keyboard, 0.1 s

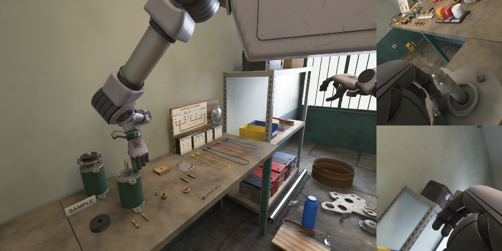R 592 127 793, -7 65 76, -6 -76 64, 36, tips 15 22 124, 23 73 126, 5 73 125, -11 40 66, -27 38 59. L -247 403 702, 0 100 1, -41 0 91, 0, tips 15 -36 108, 22 -55 109, 5 -43 69, -11 -40 61, -27 -38 56. Base. Camera 556, -2 29 96, 100 6 0

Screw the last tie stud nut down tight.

L> q1 thumb 0 3 1 index 0 -4 1 middle 0 0 2 ring 0 0 2 little 0 0 2
